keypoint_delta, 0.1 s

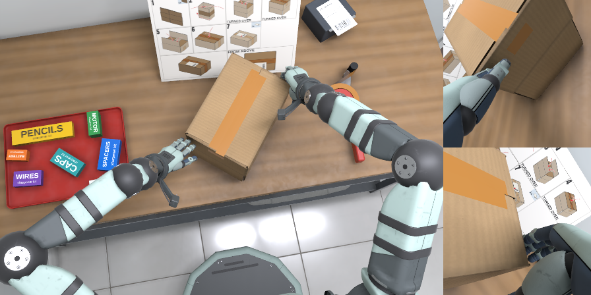R 189 1045 435, 0 100 1, -25 -1 97, 70, tips 12 -2 104, 18 81 105, 4 80 105, -10 81 102. L -119 1055 217, -10 98 -16, -53 -19 -83, 24, tips 46 -87 63, 23 -121 81, 3 -127 87, -14 -120 84. Base. Camera 1222, 1 97 26, 100 -1 0

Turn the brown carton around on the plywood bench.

R505501476490499502513500497t500501500i500499500m500500500r500500500 L478500531486499503502501503t500500500i500500500m500498497r500498497 B500500500
